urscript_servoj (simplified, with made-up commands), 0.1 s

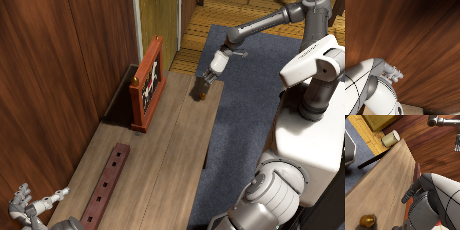R joints 3 93 -28 115 132 -35 -110, 460 -441 136, 46 7 -89, -5 100 6, 34, tips 13 16 133, 16 85 135, 7 47 80, -11 44 71. L joints 31 52 27 104 86 -94 71, 618 435 488, 12 -91 -40, -92 -25 29, 104, tips 9 10 133, 25 -112 135, 7 -113 135, -11 -113 131. Torso joints 798. Base. Camera 155 691 1305, 25 -58 -78, -92 -39 0
right: servoj([0.0450, 1.6259, -0.4915, 2.0038, 2.3063, -0.6065, -1.9170])
right: rq_move(172)
right: set_thumb([0.013, 0.016, 0.133])
right: set_index([0.016, 0.085, 0.135])
right: set_middle([0.007, 0.047, 0.080])
right: set_ring([-0.011, 0.044, 0.071])
left: servoj([0.5419, 0.9081, 0.4663, 1.8088, 1.4931, -1.6359, 1.2327])
left: rq_move(0)
left: set_thumb([0.009, 0.010, 0.133])
left: set_index([0.025, -0.112, 0.135])
left: set_middle([0.007, -0.113, 0.135])
left: set_ring([-0.011, -0.113, 0.131])
set_torso([0.798])
set_base([0.000, 0.000, 0.0000])

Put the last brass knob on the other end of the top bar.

right: servoj([0.0306, 1.5342, -0.5154, 1.9353, 2.2561, -0.6349, -1.9830])
right: set_thumb([0.013, 0.017, 0.133])
right: set_index([0.017, 0.085, 0.135])
right: set_ring([-0.011, 0.043, 0.071])
left: servoj([0.5424, 0.9081, 0.4654, 1.8081, 1.4923, -1.6358, 1.2324])
set_base([0.000, 0.000, -0.0005])
